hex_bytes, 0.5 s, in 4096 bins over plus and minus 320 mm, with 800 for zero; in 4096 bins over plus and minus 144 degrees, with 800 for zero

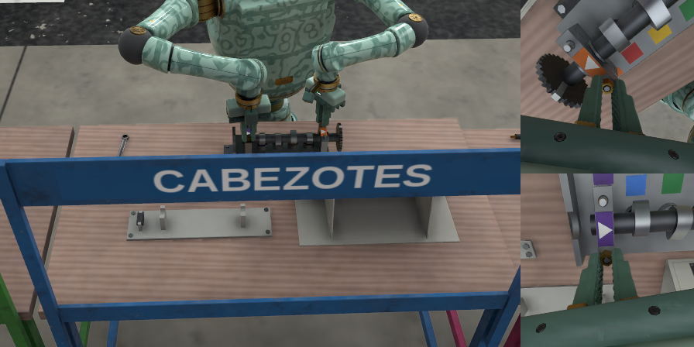R -20 1215 1371, 0 100 1, 98 0 21, 12. L 186 1213 1438, 0 100 0, -63 0 78, 12. Base. Camera 1359, 1 70 71, 100 -1 0

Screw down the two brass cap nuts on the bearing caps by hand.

803802801806804ADBEA9802802800803801ADCEAA800800800
